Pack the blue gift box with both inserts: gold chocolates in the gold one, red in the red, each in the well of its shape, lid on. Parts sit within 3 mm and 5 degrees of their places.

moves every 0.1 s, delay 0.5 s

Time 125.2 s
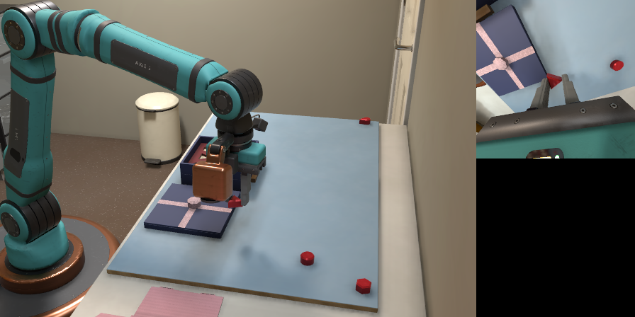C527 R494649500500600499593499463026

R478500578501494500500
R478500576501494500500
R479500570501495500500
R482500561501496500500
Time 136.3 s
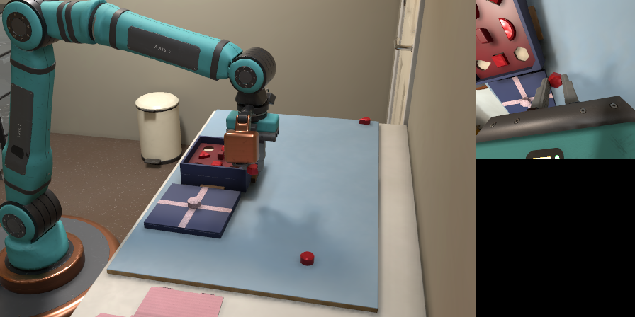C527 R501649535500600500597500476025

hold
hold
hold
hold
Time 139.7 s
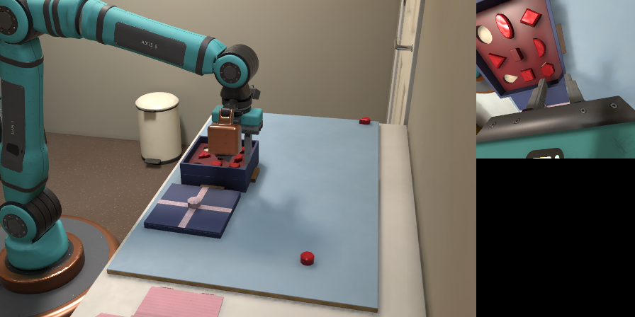C527 R501651533500600500595500468036

R533499427499518500500
R533499427499518500500
R532501428500518499500
R530510434500516499500
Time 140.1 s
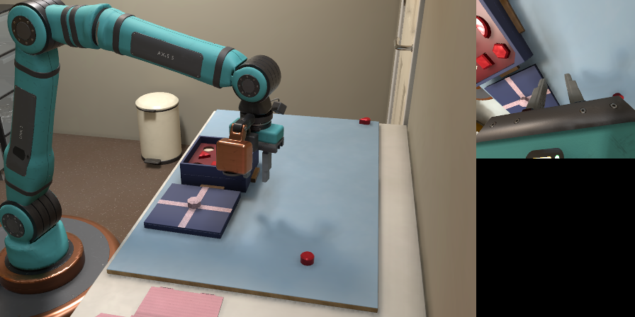C527 R511651512500600501588500452036

R526519443499514499500
R518526459499510500500
R512527475499506500500
R505519489
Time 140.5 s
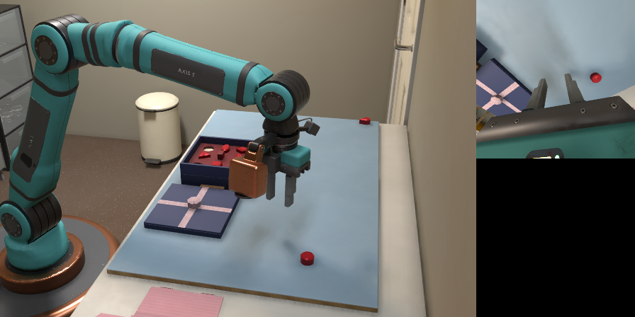C527 R522651487499600500575501434036

hold
hold
hold
hold
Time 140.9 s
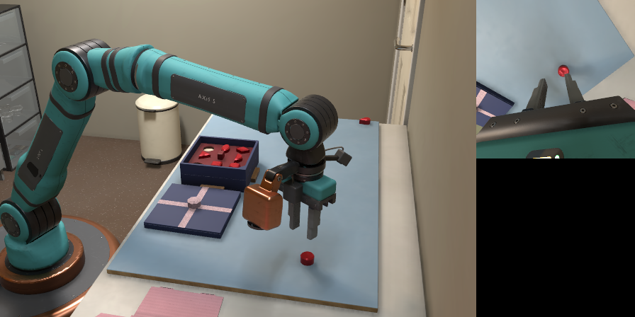C527 R531657468500600500564500424036

hold
R500499502
R500498503500501500500
hold
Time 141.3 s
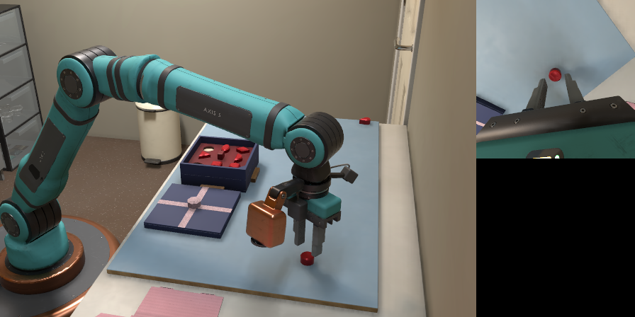C527 R532661466500600500563500423036

hold
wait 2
R499504501
R499509501
R499513501
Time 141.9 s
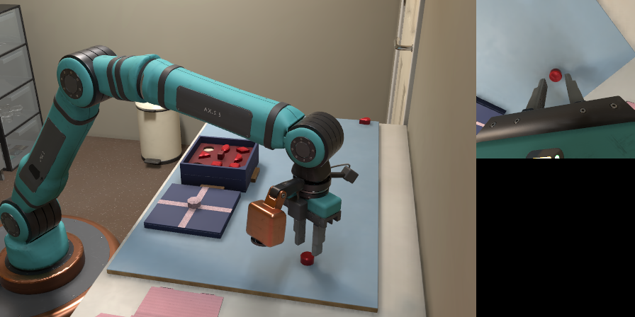C527 R532661467500600500563500422036

R499513501
R499510501
R500506501500500500497
R500502501
R500500501500500500497
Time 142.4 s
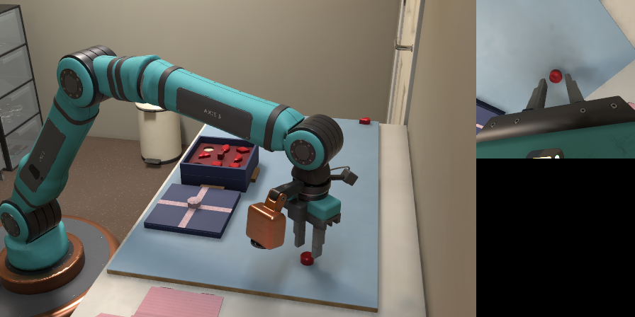C527 R532664467500600500563500422036

hold
R499498501500500500497
hold
R499498501500500500497
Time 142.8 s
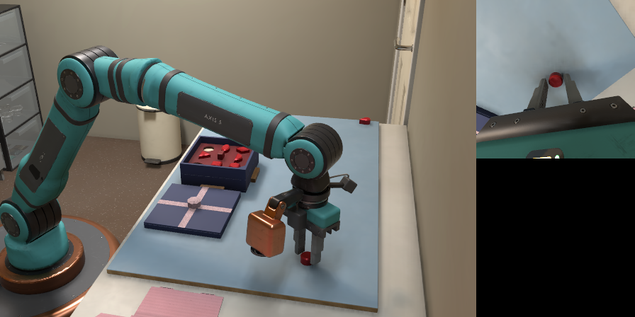C527 R532667467500600500563500422033

hold
hold
R499494502
R498487504
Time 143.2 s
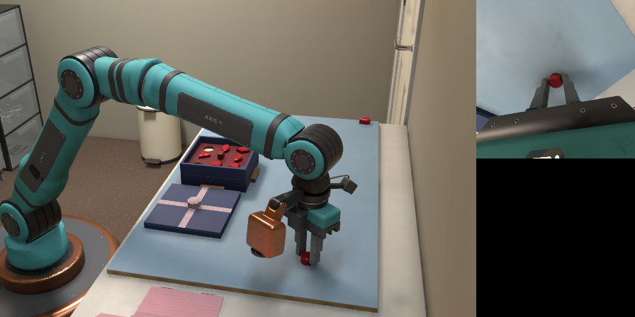C527 R532667467500600500563500422026

R494477511
R489470522
R481464538499501500500
R474463552
R469466562500502500500
R467473566500502500500
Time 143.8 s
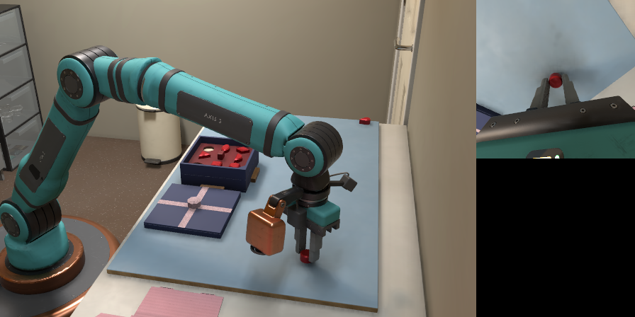C527 R531664468500600501563501422026

R466483567500503500500
R466491568
R465496568501502500500
R465498568501502500500
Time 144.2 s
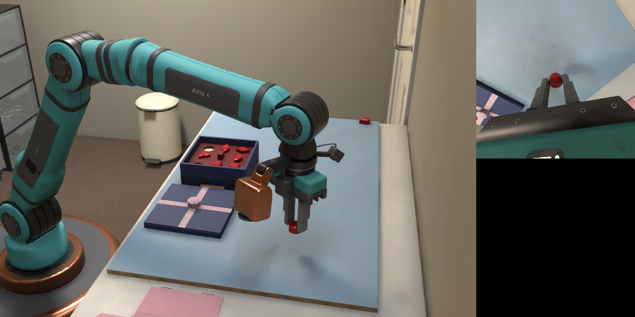C527 R524653482500600500562500421026

R465499568501502500500
R465499568500502500500
R465499568500502500500
R465499568500502500500
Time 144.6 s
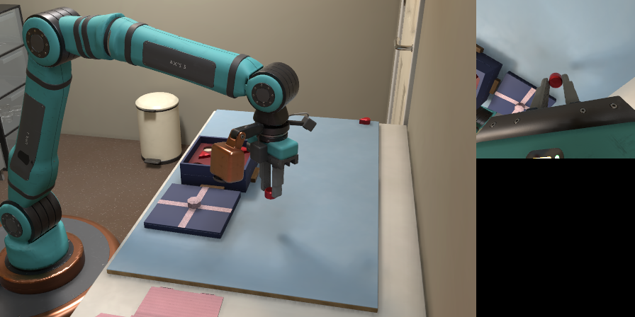C527 R511649508500600500559500419026

R465499567501502501500
R465500567501502501500
R466500567501502500500
R466500566501502500500
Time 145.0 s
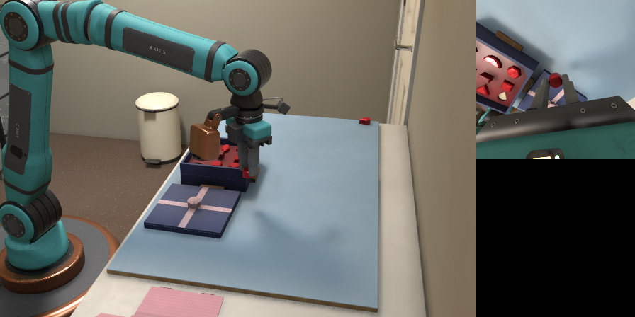C527 R501649528501600499557499418026

R468500561500502500500
R472500553500502500500
R480500538
R488499524501501500500
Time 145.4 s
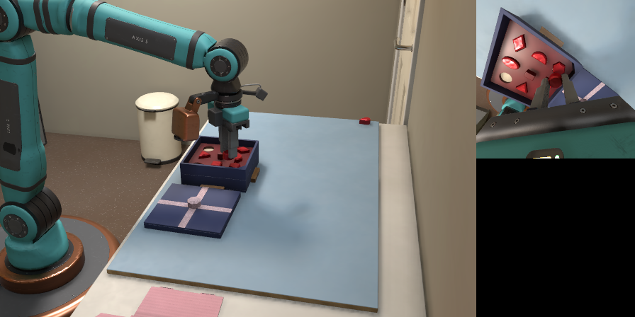C527 R488649553500600500555499416026

hold
R498499504
hold
hold
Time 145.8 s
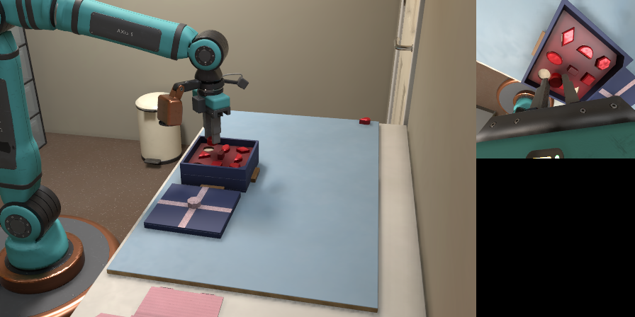C527 R479650570500600499553499415026

hold
hold
hold
R498499499
hold
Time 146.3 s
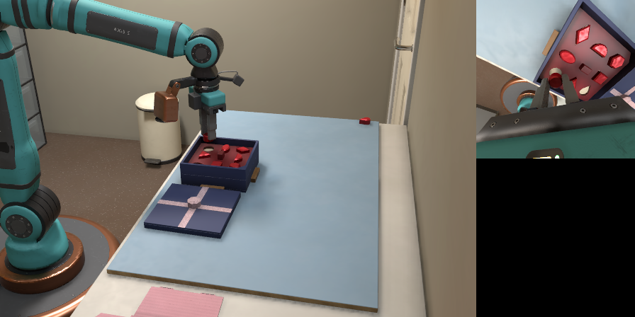C527 R478650572500600500553500415026

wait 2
R499508500
R500517501
R500521501
R500517500
R499511500
R498506500
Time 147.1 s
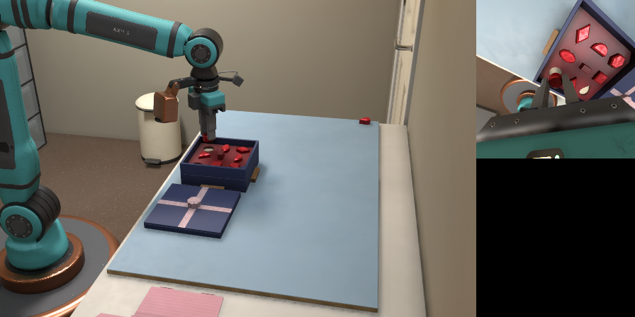C527 R478650572500600500553500415026

hold
R499500500500500500507
hold
hold
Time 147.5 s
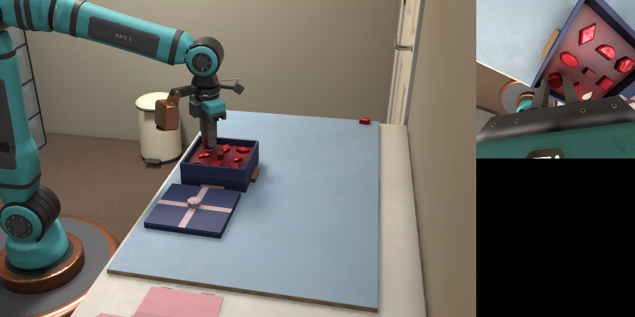C527 R479656572500600500553500415026

hold
hold
R499496500
R499492500
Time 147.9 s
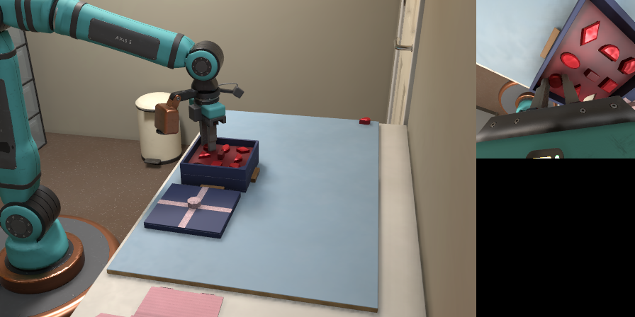C527 R478658572500600500553500415033

R499486500
R499483500
R499483500
R501486501
R510491506
R520495511500501500500
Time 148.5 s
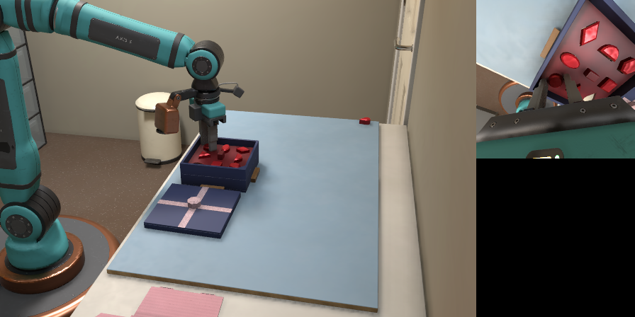C527 R478656572500600500553500415033

R537499520
R550499527500502500500
R561500533500502500500
R565499536500503500500
